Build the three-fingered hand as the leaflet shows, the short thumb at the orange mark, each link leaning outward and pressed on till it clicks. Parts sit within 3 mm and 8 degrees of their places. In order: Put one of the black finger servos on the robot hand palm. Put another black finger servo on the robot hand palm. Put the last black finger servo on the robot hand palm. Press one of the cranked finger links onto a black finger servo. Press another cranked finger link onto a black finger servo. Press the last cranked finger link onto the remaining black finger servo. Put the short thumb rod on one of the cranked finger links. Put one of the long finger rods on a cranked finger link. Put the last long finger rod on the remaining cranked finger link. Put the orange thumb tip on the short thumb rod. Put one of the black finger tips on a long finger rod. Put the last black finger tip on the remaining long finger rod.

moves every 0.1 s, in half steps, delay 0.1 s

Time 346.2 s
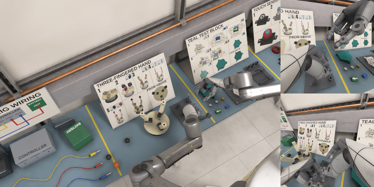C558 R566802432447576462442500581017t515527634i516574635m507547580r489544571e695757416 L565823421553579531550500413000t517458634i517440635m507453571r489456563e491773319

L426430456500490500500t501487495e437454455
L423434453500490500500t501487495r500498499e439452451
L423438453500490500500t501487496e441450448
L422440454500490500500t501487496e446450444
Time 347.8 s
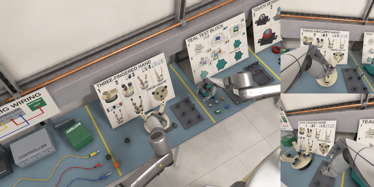C558 R566802431447576462442500581017t515527634i516574635m507547580r489544571e696757416 L516794395545579542568500427000t517458635i517439636m507452568r489453561e462747282

Lt501487495
Lt500487496
Lt500487496
L501500499t500487496
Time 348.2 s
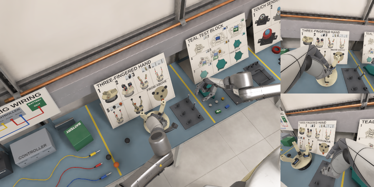C558 R566802431447576462442500581017t515527634i516574635m507547580r489544571e696757416 L516794395545579542568500427000t517458634i517439636m507452568r489453561e462747281

Lt500487495
Lt500487495
Lt500487495
Lt500487496
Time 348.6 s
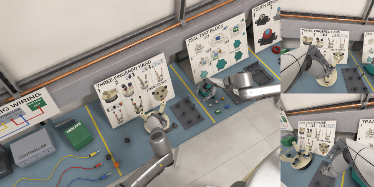C558 R566802431447576462442500581017t515527634i516574635m507547580r489544571e696757416 L516795395545579542568500427000t517458634i517439636m507452568r489453561e462747282

L501498499t500487496i502513495
Lt500487496
L503500494506500503500t500487496
L504502490511500508500t500487495e507518487
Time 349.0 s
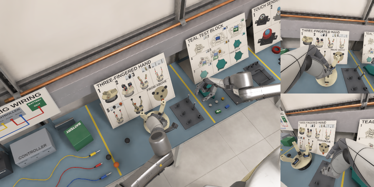C558 R566802431447576462442500581017t515527634i516574635m507547580r489544571e696757416 L516795395545579542568500427000t517458635i517440636m507452568r489453561e462747282

L504506490510500507500t500487495
L503508494506500503500t500487495
L501510499t500487495
L501508499t500487495
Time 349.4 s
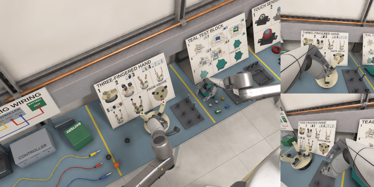C558 R566802431447576462442500581017t515527634i516574635m507547580r489544571e696757416 L517796394542578546568507427000t517458634i517440635m507452568r489453561e463751279

L501504499t500487495
L500502497t500487496
L500504497t500487496
L500504497t500487496
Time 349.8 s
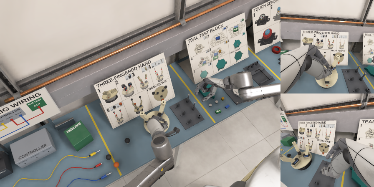C558 R566802431447576462442500581017t515527634i516574635m507547580r489544571e695757416 L517797394542578546568507427000t517459634i517440635m507452568r489453561e464752279

L501506499t500487495
L501508499t500487495
L501510499t500487495
L500510497t500487496
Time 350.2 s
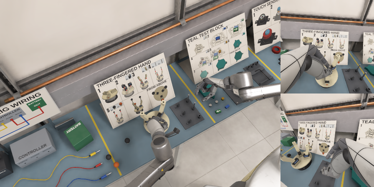C558 R566802431447576462442500581017t515527634i516574635m507547580r489544571e695757416 L517799394542578547568507427000t517459634i517440635m507452568r489453561e464753279

L500512497t500487496
L500512497t500487496
L500510497t500487495
L500506497t500487495
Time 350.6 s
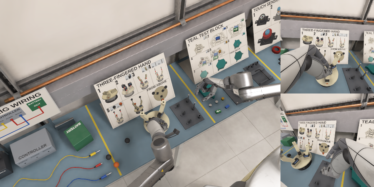C558 R566802431447576462442500581017t515527634i516574635m507547580r489544571e695757416 L517801394542578546568507427000t517459634i517440635m507452568r489453561e465755278

Lt500487495
L501500499t500487496
Lt500487496
Lt500487496
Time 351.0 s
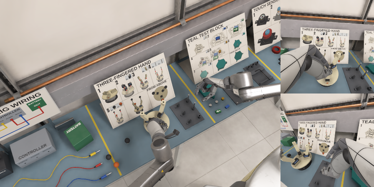C558 R566802431447576462442500581017t515527634i516574635m507547580r489544571e695757416 L517802394542578547568507427000t517459634i517440635m507452568r489453561e465756278

Rt501503500i500496500 Lt500494498i501506498
Rt501504500i500495500 L500496497t500500499i500499500
Lt500501500
Rt500503500i500496499 L500494497
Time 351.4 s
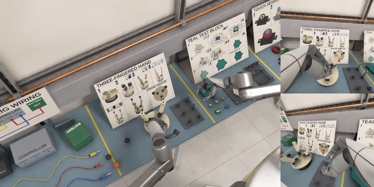C558 R566802431447576462442500581014t515529634i517571636m507547580r489544571e695757416 L517802394542578546568507427000t517459634i517439636m507452568r489453561e465756278

R503504500500504500500t501513497i502487496m500500497r500500498 L499492496t500501500i500499500
R510514504500508500500t500501500i499500500m500499500r500500501 L494488492t500501500
R517528508500514500500t500504499i500495499m500500499r500500499 L486478483t499505500i499495500m500500501r500501501e487474487
R524538515500520500500t499494502i499507502m500500502r500500501 L476466473t499507500i499493500m500502504r500502505e481460476
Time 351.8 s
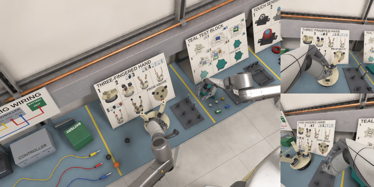C558 R567804432446576464445500583003t516537633i517564634m507547579r489544571e697760413 L516801393542578546568507427000t517461634i517438636m507452568r489453561e464753276

R530550518500526500500 L459460465500504500500m500501508r500503507e475440459
R533556521501530501500 L436462460499510499500m500501505r500502507e474422441
R529558519501530501500 L413478460497518497500r500501506e478414437
R520556517500526500500 L401496464499522496500m500500502e484420442
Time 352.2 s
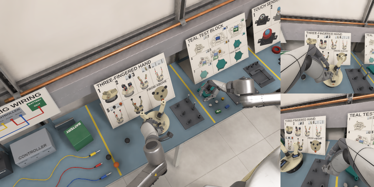C558 R572813437441576473459500591009t516532634i517568635m507547580r489544571e699769405 L508794387543578545566507425009t516468634i516431636m507453574r489457567e460743269

R507548510500522500500 L394510469499522496500
R496540504500520500500 L391518472497522494500
R490530499501514501500 L394520474497522494500m499500502
R487520496 L398520476497522497500m499500502
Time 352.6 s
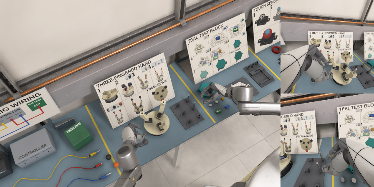C558 R574823440437576482474501597010t515532634i517569635m507547580r489544571e696781394 L487796381552577536554503416010t515468634i516430636m507453576r489457571e458729260

R490510496 L408518477499518499500m500500502
L419514480499516499500m500500503
R501500499 L433512482497514500500
L448506485497512500500
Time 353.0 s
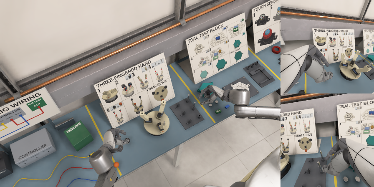C558 R572826439437576484476500597010t515532634i517569635m507547580r489544571e693785391 L468800376558576528542501409010t515468634i516430636m507454578r489457571e456718264

L469504489
L489500494
hold
L503498500
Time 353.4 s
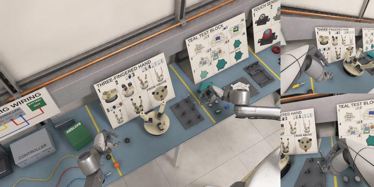C558 R572826439437576484476500597010t515532634i517569635m507547580r489544571e694785391 L460801374560577524537500407010t515468634i516430636m507454580r489457571e455715268

hold
hold
R503498500
R504498501 L506498500
R506498503
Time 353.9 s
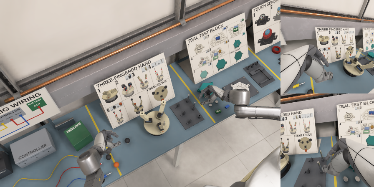C558 R572826439437576484476500597010t515532634i517569635m507547580r489544571e694785391 L460801374560577524537500407010t515468634i516430636m507454580r489457571e455715268

L503500500
hold
hold
R493506496
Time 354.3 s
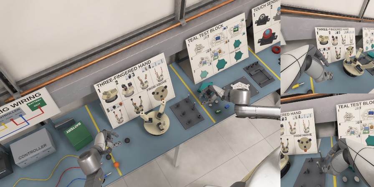C558 R573826440437576484476500597010t515532634i517569635m507547580r489544571e694785391 L460801374560577524537500407010t515468634i516430636m507454580r489457571e455715268

R484514493501502499500
R476522490
R473526490
R474524492
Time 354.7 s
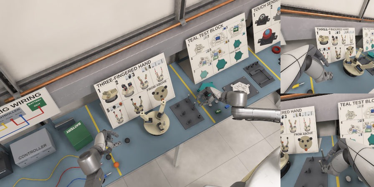C558 R569829439437576485477500597010t515532635i517569635m507547580r489544571e690788390 L460801374560577524537500407010t515468634i516430636m507454580r489457571e455715268

R480518495
R487512496
R491508497
hold
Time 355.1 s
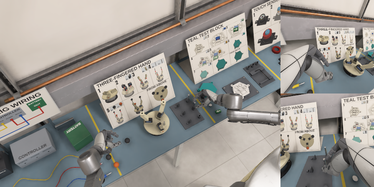C558 R565833438437576485477500597010t515532634i517569635m507547580r489544571e685791388 L460801374560577524537500407010t515468634i516430636m507454580r489457571e455715268

hold
hold
Rt501505500i500498500
Rt501506500i500496500
Rt501506500
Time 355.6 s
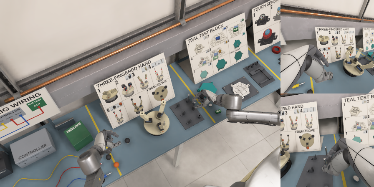C558 R564833438437576485477500597005t516536635i517567635m507547580r489544571e685792388 L460801374560577524537500407010t515468634i516430636m507454580r489457571e455715268

Rt501505500i500496500
Rt501505500i500496500
Rt501505500i501496500
Rt501503500i501495500
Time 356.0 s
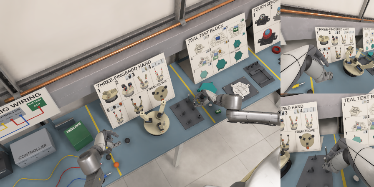C558 R564833438437576485477500597000t517540635i517563635m507547580r489544571e685792388 L460801374560577524537500407010t515468634i516430636m507454580r489457571e455715268

Rt500502499i500499499
Rt501507498i501494498m500500499r500500499
Rt501512496i501490496m500500496r500500497
Rt501514495i502488496
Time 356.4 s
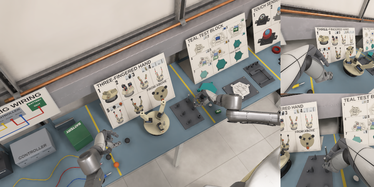C558 R564834438437576485477500597000t517541635i517562635m507547580r489544571e685792388 L460801374560577524537500407010t515468634i516430636m507454580r489457571e455715268

Rt501513495m500500496r500500497
Rt501513495i502488496m500500497r500500497
Rt501513496m500500497r500500497
Rt501513496m500500497r500500497
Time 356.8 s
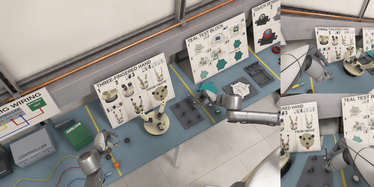C558 R564834438437576485477500597000t517542634i517561635m507547575r489544566e685792388 L460801374560577524537500407010t515468634i516430636m507454580r489457571e455715268

Rt501513496m500500497r500501497
Rt501513495m500500497r500501497
Rt501513495m500500497r500501497
Rt501513495m500500497r500501498
R503494500t501513496m500500497r500501498
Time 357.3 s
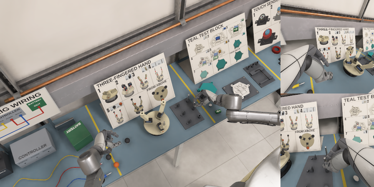C558 R564834438437576485477500597000t517542634i517561635m507548571r489545562e685792388 L460801374560577524537500407010t515468634i516430636m507454580r489457571e455715268

R504488499t501513496m500501498r500501499
R501476499t501513496m500501498r500501499e502486518
R501460499499500499500t501513496
R491440497499498499500t501513496
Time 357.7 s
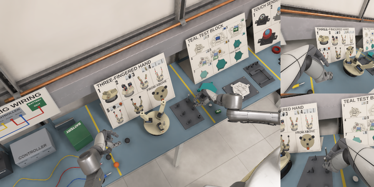C558 R564831438437576486477500597000t517542634i517561635m507549568r489546560e685791389 L460801374560577524537500407010t515468634i516430636m507454580r489457571e455715268

R480428495500494500500t501513496
R460418492500490500500t501513495
R443418489500488500500t501513495
R432420487500486500500t501513495e443470567
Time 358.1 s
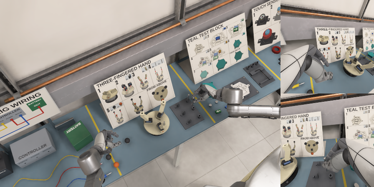C558 R560818437438576483474500597000t517542635i517561635m507549567r489546560e684786397 L460801374560577524537500407010t515468634i516430636m507454580r489457571e455715268

R425422485500486500500t501513496e434470564
R423424484500486500500t501513496e427470560
R421428484500486500500t501513496e420472553
R421432484500488500500t501513495e417472548
